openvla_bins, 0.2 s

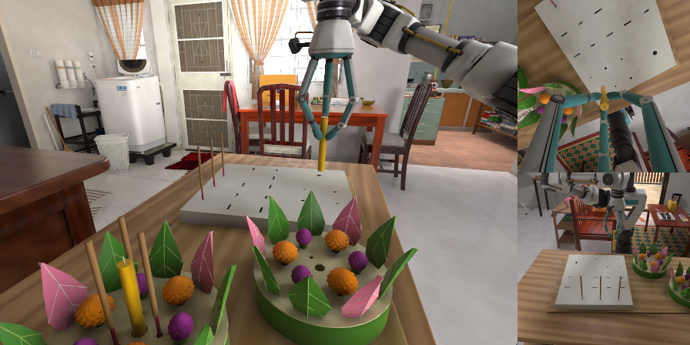R 136 -79 536, 1 93 36, 95 -13 30, 8, tips 0 -12 198, 10 6 199, -7 4 199. Camera 1105, 0 -94 -35

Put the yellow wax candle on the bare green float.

119 139 87 128 128 129 0 128 128 128 128 128 128 128 128 128
